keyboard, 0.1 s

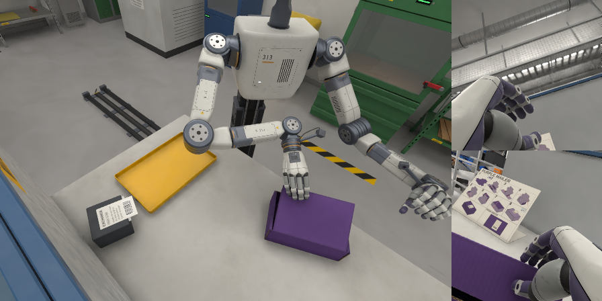R 305 630 395, 25 82 -52, -21 -48 -85, 28, tips 16 29 126, 21 71 125, 4 73 125, -13 75 122, -28 72 110. L 537 517 288, -84 19 -50, 6 96 27, 27, tips 15 -26 124, 21 -68 125, 4 -68 126, -13 -69 122, -27 -71 109. Base. Camera 1663, 6 74 67, 100 -8 0

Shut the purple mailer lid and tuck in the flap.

R> d1 f4 w1 k2 j1 x15 L> x1
